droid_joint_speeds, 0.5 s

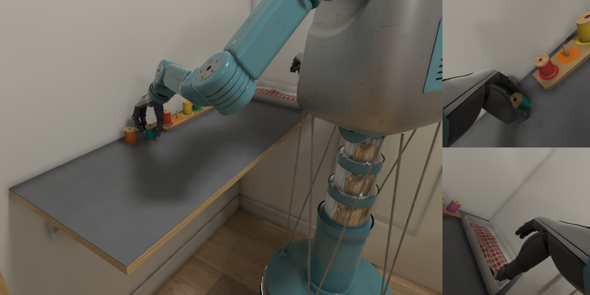R joints 15 8 -68 113 -58 -104 74, 381 -63 136, 46 -22 -86, 78 -36 51, 90, tips 16 -5 125, 21 99 125, 4 100 125. L joints -17 46 9 103 23 -51 41, 379 503 34, 2 1 -100, -89 -46 -2, 43, tips 15 -18 125, 21 -76 125, 4 -75 125. Torso joints 360. Base. Camera -520 757 461, 77 -43 -47, -48 -88 3

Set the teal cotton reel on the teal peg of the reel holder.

[0.00, 0.00, 0.00, 0.00, 0.00, 0.00, 0.00, 0.06, 0.000, 0.000, 0.000, 0.000, 0.000, 0.000, 0.000, 0.000, 0.000, 0.00, 0.00, 0.00, 0.00, 0.00, 0.00, 0.00, 0.76, -0.001, -0.013, 0.000, 0.000, 0.012, 0.000, 0.000, 0.015, 0.000, 0.000, 0.000, 0.000, 0.000]
